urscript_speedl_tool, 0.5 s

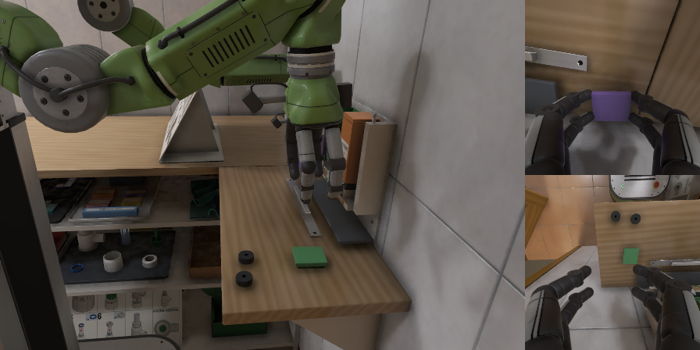R 77 214 477, 9 100 2, -12 0 99, 59, tips 18 -37 146, 18 37 146, -18 37 146, -18 -38 146. L 129 366 952, 10 99 2, -25 0 97, 51, tips 18 32 146, 18 -35 146, -18 -35 146, -18 32 146. Base. Camera 404, 1 40 92, 100 -2 0

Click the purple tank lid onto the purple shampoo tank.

speedl(in_tool([0.001, 0.000, 0.000, 0.00, 0.00, 0.00]), a=5) # right
rq_move(136) # right
set_thumb([0.000, 0.000, 0.000]) # right
set_index([0.000, 0.000, 0.000]) # right
set_middle([0.000, 0.000, 0.000]) # right
set_ring([0.000, 0.000, 0.000]) # right
speedl(in_tool([0.065, -0.066, -0.221, 0.01, -0.01, 0.15]), a=5) # left
rq_move(182) # left
set_thumb([0.000, 0.002, 0.001]) # left
set_index([0.000, -0.002, 0.001]) # left
set_middle([0.000, -0.002, 0.001]) # left
set_ring([0.000, 0.002, 0.002]) # left
set_base([0.000, 0.000, 0.000])
